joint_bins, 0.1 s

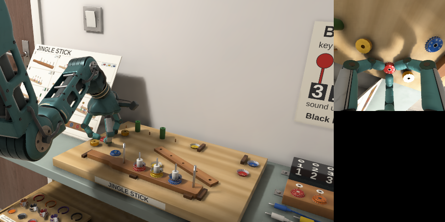R joints -18 12 105 -14 -79 -160, 486 103 25, 0 0 -100, -100 7 0, 25, tips 0 -21 137, 18 11 137, -19 11 137. Torso joints 682. Base. Camera -133 -460 414, 82 46 -33, 50 -86 5

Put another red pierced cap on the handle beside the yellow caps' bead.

128 128 128 128 128 128 17 128 131 126 124 126 125 131 126 125 128 128 128 128
